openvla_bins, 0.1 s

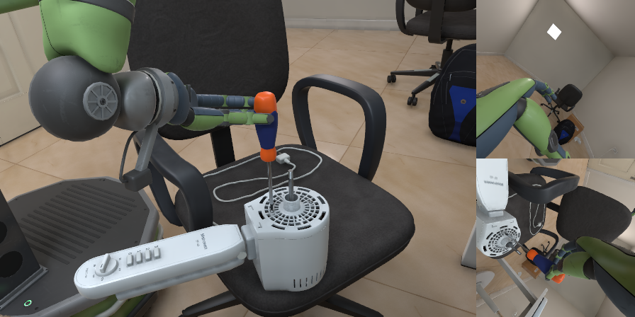R 37 -65 518, 96 -2 29, -29 -19 94, 21, tips 27 49 144, 23 88 145, 6 82 146. L -295 -662 1097, 98 21 0, -13 62 -77, 118, tips 15 27 141, 23 -110 144, 6 -110 144. Camera 987, -10 -85 -52

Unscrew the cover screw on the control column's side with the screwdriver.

126 127 128 130 149 142 13 128 128 128 128 128 128 128 128 128 128 128 128 128 128 128 255 128 128 128 128 128 128 128 128 128
